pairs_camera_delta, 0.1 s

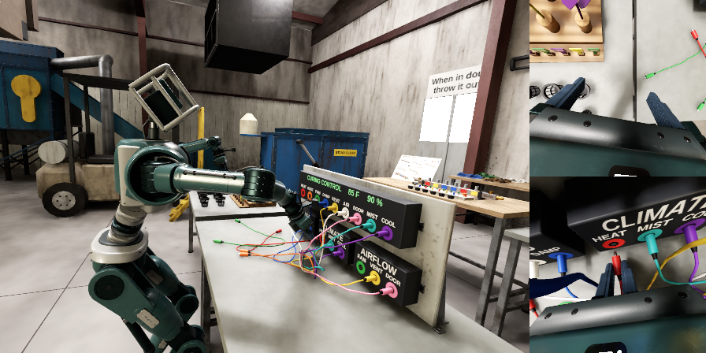R 189 247 1023, 51 79 34, 34 18 -92, 13. L -212 0 1464, 32 93 19, 10 17 -98, 110. Base. Camera 469, 5 -99 -16

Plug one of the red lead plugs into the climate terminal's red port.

R: position x=+9 y=-1 z=+3 rotation rx=-0.3 ry=+0.0 rz=+0.1 grip=-13 | L: position x=+0 y=+0 z=+0 | base forward=+0 left=+0 turn_left=+0.0
